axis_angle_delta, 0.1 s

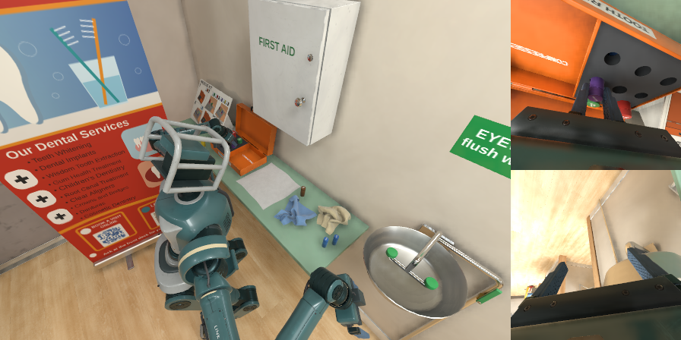R 430 -450 181, 54 -20 -82, 35 94 0, 110. L 284 581 69, 44 25 -86, -50 87 -1, 25. Base. Camera 117 -575 935, 18 70 -69, 96 -28 -4

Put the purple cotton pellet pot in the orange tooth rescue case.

right position: 0.0 0.0 0.0
left position: 0.0 0.0 -0.4; gripper: 2.0
base: 0.0 0.0 0.0
